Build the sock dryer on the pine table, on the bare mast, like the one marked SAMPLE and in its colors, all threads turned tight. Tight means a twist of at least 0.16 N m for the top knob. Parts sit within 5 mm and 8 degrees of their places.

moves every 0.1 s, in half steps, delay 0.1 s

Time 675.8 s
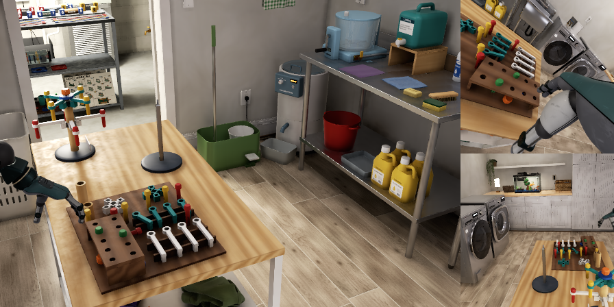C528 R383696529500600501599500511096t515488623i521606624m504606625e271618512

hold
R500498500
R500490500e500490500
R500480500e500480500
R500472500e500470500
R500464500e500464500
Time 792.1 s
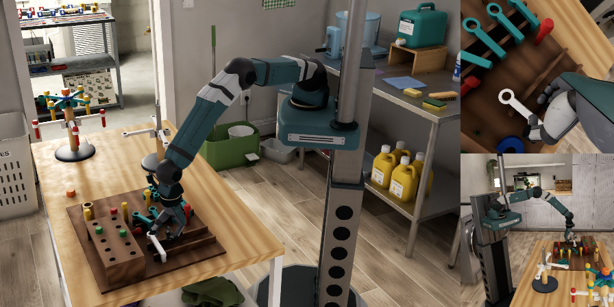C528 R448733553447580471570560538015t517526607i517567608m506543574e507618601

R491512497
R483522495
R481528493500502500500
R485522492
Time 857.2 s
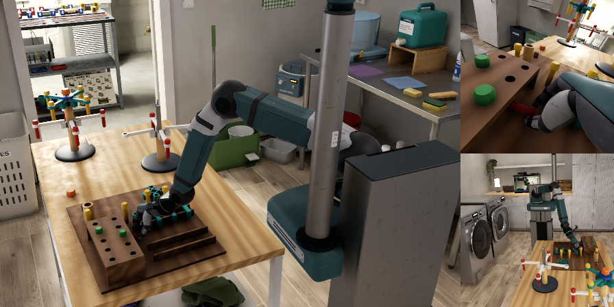C528 R428739568462589475445500584009t515530625i516562626m506544564e501614542

R524500484
R519500491
R518500499
R520500508500502500500
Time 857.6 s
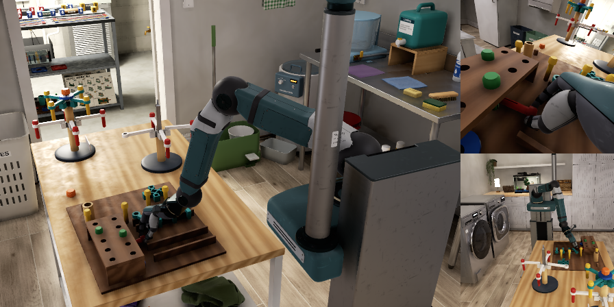C528 R433739565462589475445500584009t515530625i516562626m507545563e501612542

R525500512500504500500
R527500513500504500500
R525498512500504500500
R520496510
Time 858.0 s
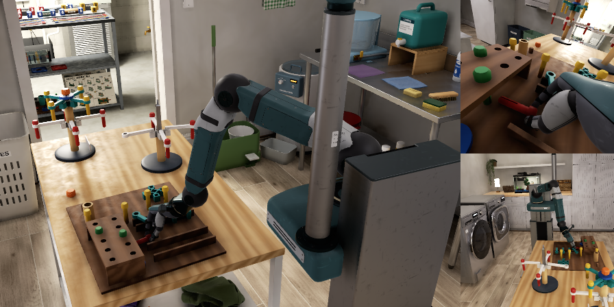C528 R438739567462589476447500585009t515530625i516562626m507545563e503610544

R510490506500502500500
R506476502
R502458501t502511497m500500499
R500448500
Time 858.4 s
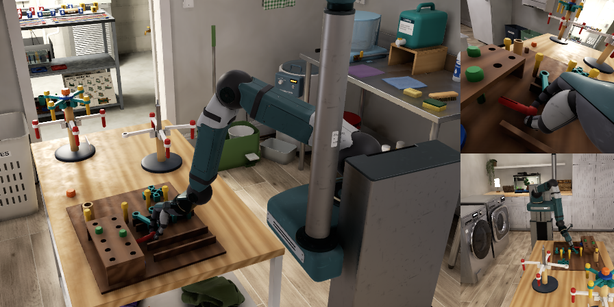C528 R440735569461589477448500586009t515530625i516562626m507545563e505606544

R500450500
R500468500
hold
hold
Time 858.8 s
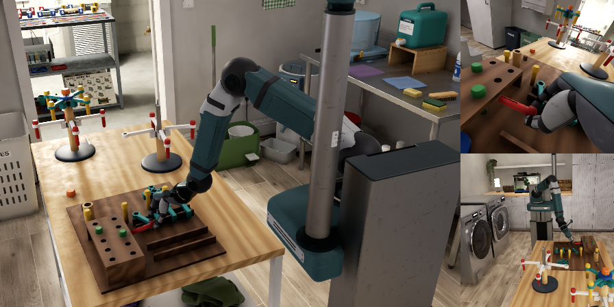C528 R440727569461589477448500586008t515530625i516563626m507545562e507600542

hold
hold
R511484494
R524468488
R540446482
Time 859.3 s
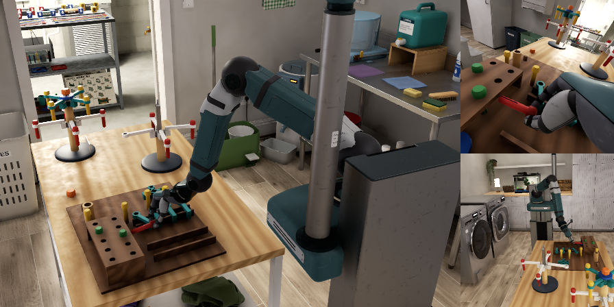C528 R442725568461589477448500586008t515530625i516563626m507545562e508596542

R550434477
R553428476
R551432476498502499500
R541446480
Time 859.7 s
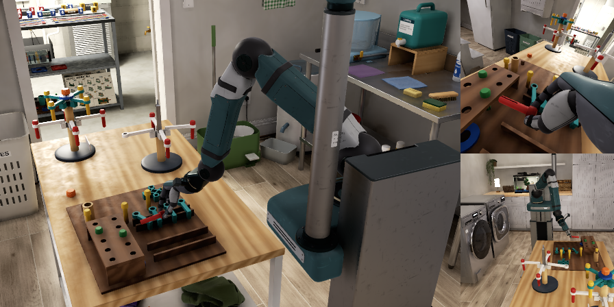C528 R452712564461589478449499586008t515530625i516563626m507545562e517582537

R528462484
R515480491
hold
hold
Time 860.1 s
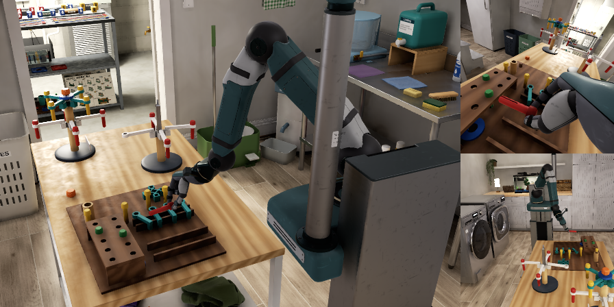C528 R457705561461589477449500586008t515530625i516563626m507545562e522577535

hold
hold
hold
B496500494
B489500482
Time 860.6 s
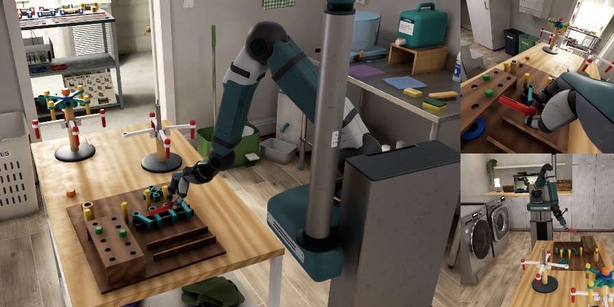C528 R457705561461589477450500586008t515530625i516563626m507545562e522577535

B481501468
R504498500 B473501456
B466502447
B461502438
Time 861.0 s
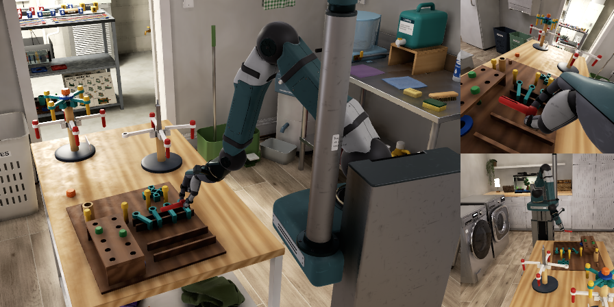C528 R470705565459589482460500592008t515530625i516563626m507545562e531577532

B456503430
R502498500 B453503425
B451503422
B451504421
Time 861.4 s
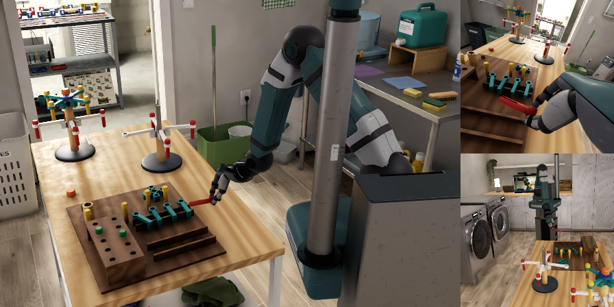C528 R494705569456589491481500598008t515530624i516563626m507545562e546576523

B452504422
B455503427
Rt503510497i501490497 B458503435
B463502441
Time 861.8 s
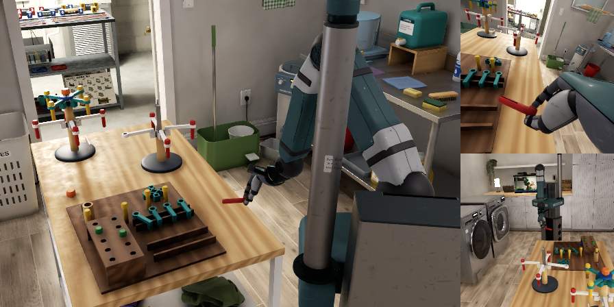C528 R518705567455589501503500600008t516530624i516563626m507545562e559577511

B469502451
B477501463
R499502502 B484501475
B492501488
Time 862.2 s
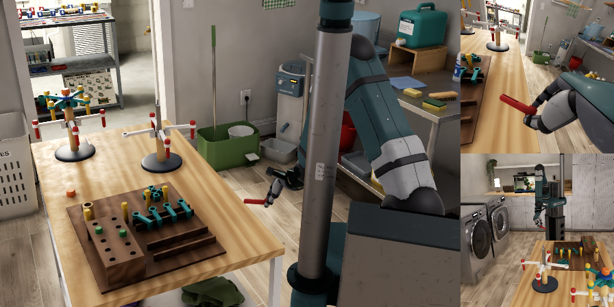C528 R530705564455589506514500599008t517530624i516563626m507545562e564577504

R498500501 B501501494
Rt500510497i501490497 B512501492
B522500485
B532500476
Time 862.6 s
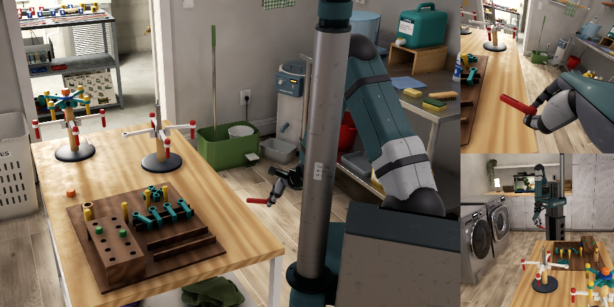C528 R533704568456589507516500599009t517530624i515563626m507545562e567577507

B541499470
B549499466
B557498462
R503502501 B563498459
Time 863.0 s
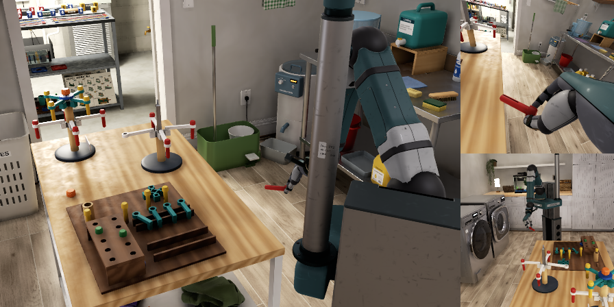C528 R552705591456589511524500597009t517530624i515563626m507545562e580577527

R503502503 B567497456
B569497455
Rt499510498 B571497455
B571497456
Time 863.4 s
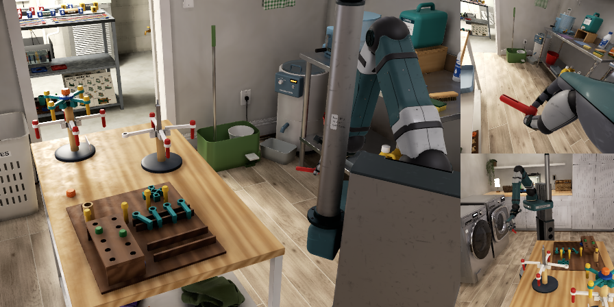C528 R582705621458589516537500593009t516530624i515563626m507545562e601577554

B568497457
B564497459
B559497463
B553498468
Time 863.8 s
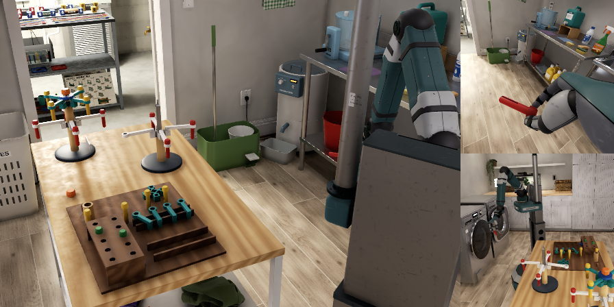C528 R614705645460589521548500588009t515530625i515563626m507545562e625577577

B545498474
R498498497 B537498479
B527499485
R497498497 B517499493
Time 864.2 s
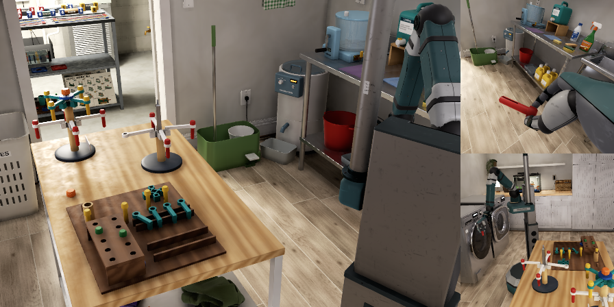C528 R634705658462589524553500585009t515530625i515563626m507545562e640577589

hold
hold
hold
hold
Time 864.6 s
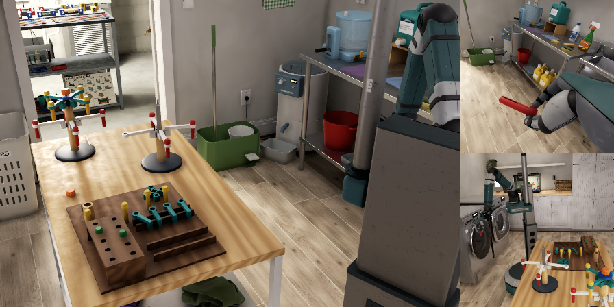C528 R634705659462589524554500584009t515530625i515563626m507545562e641577590

hold
hold
hold
B501500502
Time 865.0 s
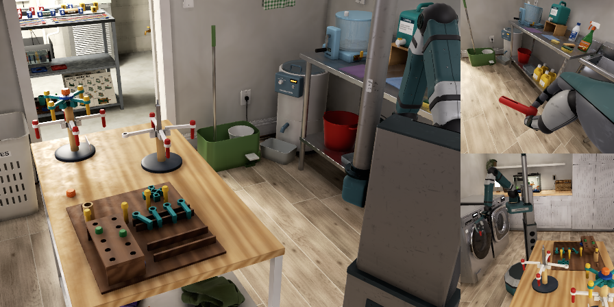C528 R635705659462589524554500584009t515530625i515563626m507545562e641577590

B508500512
B521501529
R500502503 B534501548
B542502562
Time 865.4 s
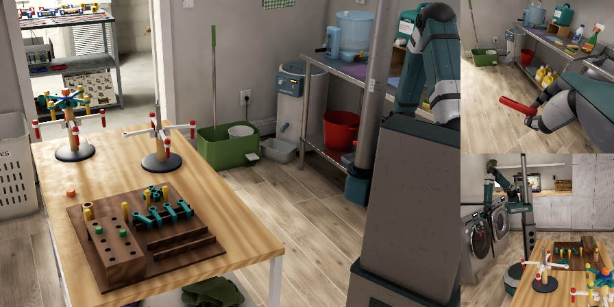C528 R630705665460589522548500588009t515530625i515563626m507545562e641577597

B546503568
R496498498 B545503567
B538503556
R500500500 B526502539
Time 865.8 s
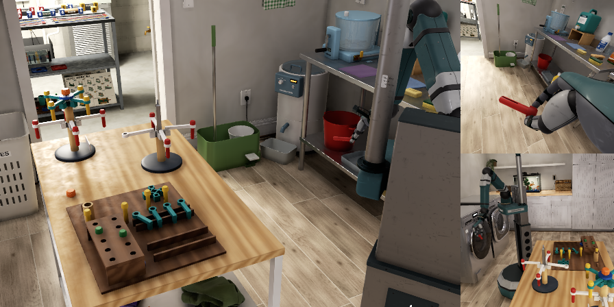C528 R614705678457589514531501595009t515530625i515563626m507545562e637577612

R501498497 B513501519
B505501506
R503498497 B505501505
B509501512
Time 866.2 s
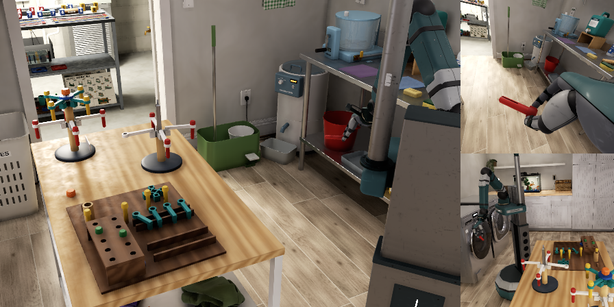C528 R610705679457589512527500596009t515530625i515563626m507545562e636577615

B515501519
B520501525
R498500501 B524501531
B528502537
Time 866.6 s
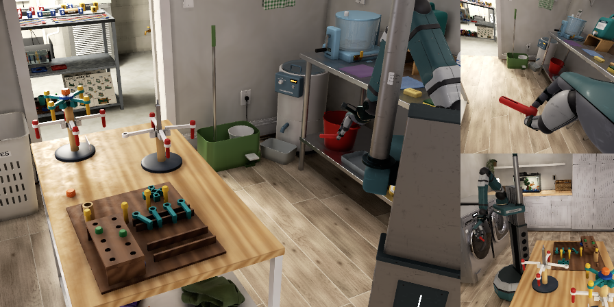C528 R603705684456589509520500598009t515530625i515563626m507545562e634577622

B532502543
B536502547
R500500500 B540503551
B543503557
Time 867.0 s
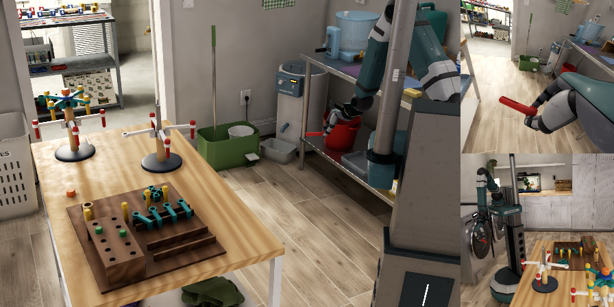C528 R588705690455589502506500600009t515530625i515563626m507545562e628577633

B547503562
B549504565
B553504570
R498500500 B555504573
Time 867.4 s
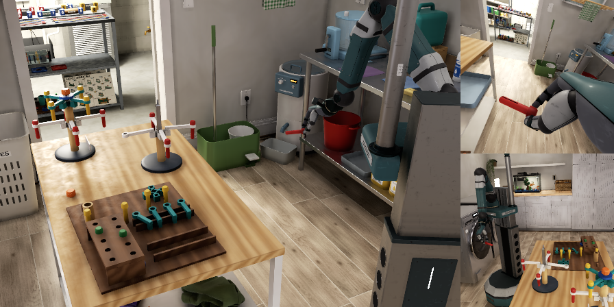C528 R567705695455589494486500599009t515530625i515563626m507545562e617577647

Rt502511497 B558505576
B559505580
B561505581
B562506583
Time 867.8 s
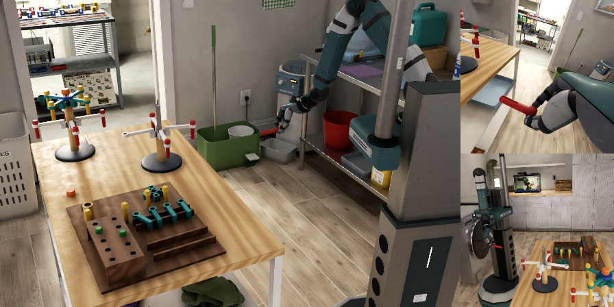C528 R541705697458589483463500593008t515530625i515563626m507545562e601577662

B563506585
B564506585
B565506584
B565506585
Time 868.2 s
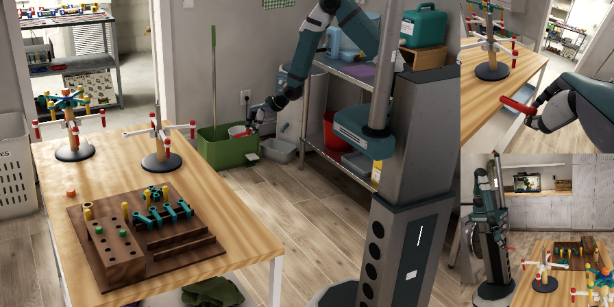C528 R513705691464589473441500580008t515530624i515563626m507545562e580577672

B564506584
R499500497 B563506583
B563505581
B561505578
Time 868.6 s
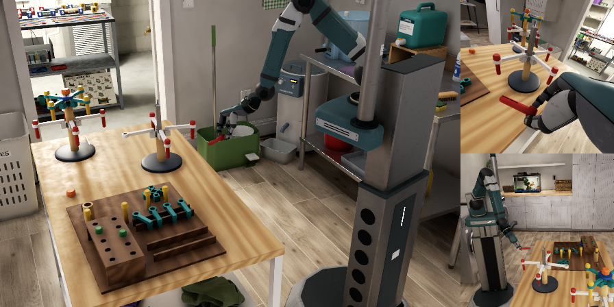C528 R487705678472589465422500563008t515530624i515563626m507545562e557577677

B560505578
B558505575
B556504571
B553504567
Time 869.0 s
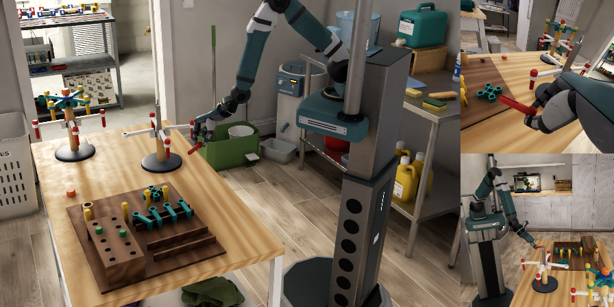C528 R468705660481589459409500542008t515530624i515563626m507545562e535577676

B551503564
R502498499 B548503561
B545502556
B541502551
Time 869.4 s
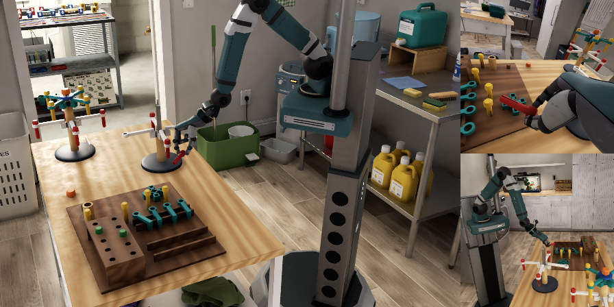C528 R454705643490589456403500524008t515530624i515563626m507545562e518577671

B537502547
R500500500 B533501543
B530501536
R501500502 B526501530
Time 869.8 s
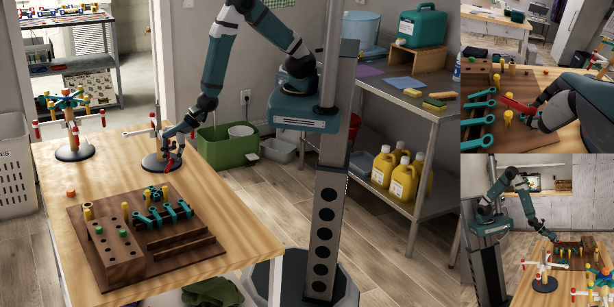C528 R447705629496589455401500510008t515530624i515563626m507545562e506577666

B521501525
B516500519
B512500515
R500498502 B508500511
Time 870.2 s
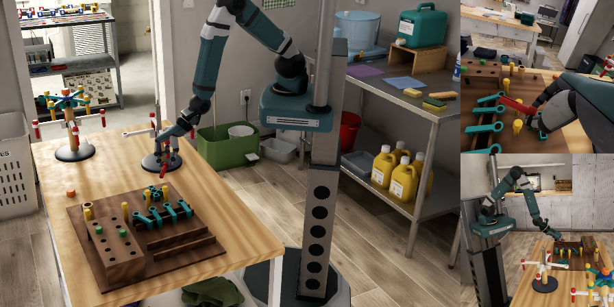C528 R444705623498589455400500504008t515530624i515563626m507545562e500577664

hold
Rt500510497
R502500500
hold
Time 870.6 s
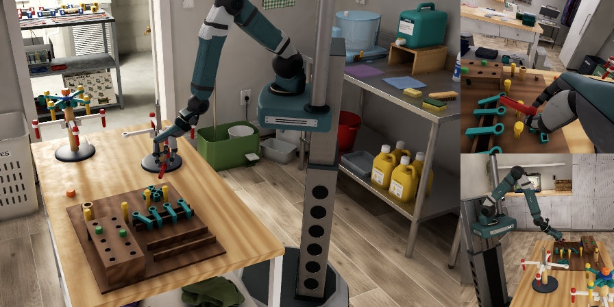C528 R444705623499589455400500504009t515530624i515563626m507545562e500577663

hold
hold
hold
hold
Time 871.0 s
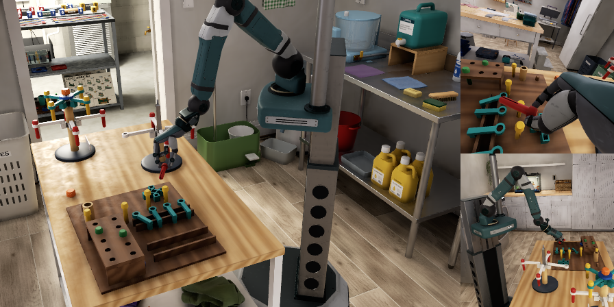C528 R444705622499589455400500503009t515530624i515563626m507545562e500577663

hold
R487492519507494507500
R474484537519486517500
R458476560531476525500
R447470578540470532500
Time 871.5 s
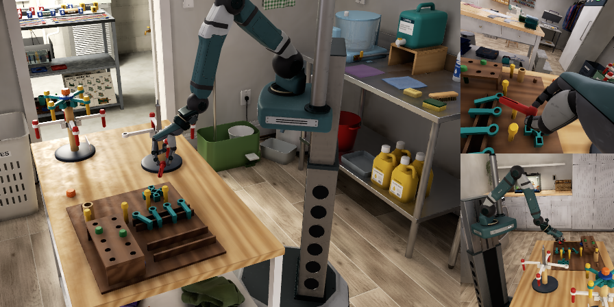C528 R440703627495593463400493496009t515530624i515563626m507545562e500575667

R438464588549468534500
R437464590553468535500
R437466592555468535500
R437468592556470533500
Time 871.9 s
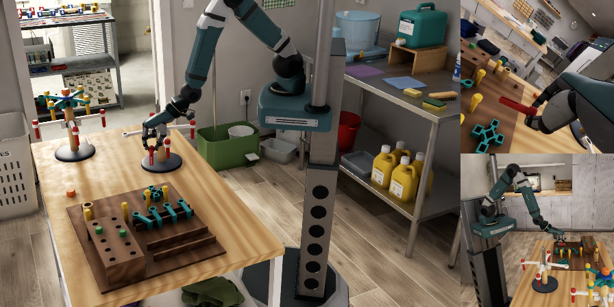C528 R427696646476597493409475467009t515530624i515563626m507545562e500572676

R437468592560470530500
R437470590562470530500
R439472590562472528500
R441474590563474525500
